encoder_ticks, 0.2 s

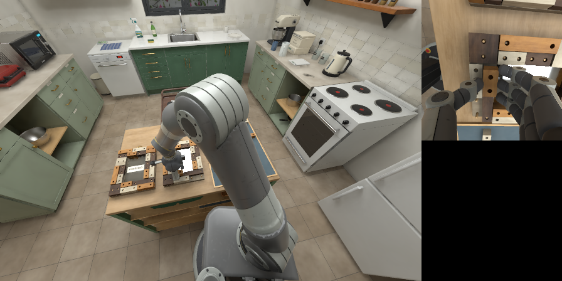R joints -49 29 2 117 -13 38 28, 375 369 78, 3 1 -100, 97 25 3, 24, tips 0 -27 176, 30 21 178, 0 20 178, -30 20 178. Torso joints 831. Base. Camera 16 160 814, 63 3 -78, 4 -100 0
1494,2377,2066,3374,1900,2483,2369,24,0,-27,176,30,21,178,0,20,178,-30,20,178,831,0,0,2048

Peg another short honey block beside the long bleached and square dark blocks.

1492,2385,2065,3377,1901,2467,2376,9,0,-19,173,30,17,177,0,13,176,-30,17,177,831,0,0,2048
